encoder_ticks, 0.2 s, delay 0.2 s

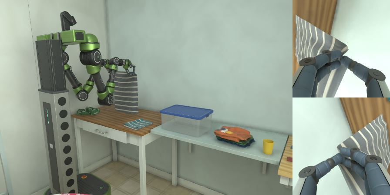R joints -18 18 139 -29 -75 -158, 597 -143 1237, 71 0 -70, -67 28 -69, 0, tips 0 -5 141, 12 6 144, -12 7 145. L joints -18 18 139 -27 -74 -161, 596 137 1237, 71 0 -70, 68 21 70, 0, tips 0 7 141, 12 -8 144, -12 -8 144. Torso joints 648. Base. Camera -837 -1559 1400, 74 65 -20, 66 -75 -2
1849,2255,3628,1724,1194,254,0,0,-5,141,12,6,144,-12,7,145,1843,2252,3629,1742,1205,214,0,0,7,141,12,-8,144,-12,-8,144,648,0,0,2048

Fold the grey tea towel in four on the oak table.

1841,2238,3652,1734,1074,231,0,0,10,133,12,-8,137,-12,-8,137,1833,2234,3653,1750,1086,195,0,0,-10,132,12,6,138,-12,7,137,648,0,0,2048
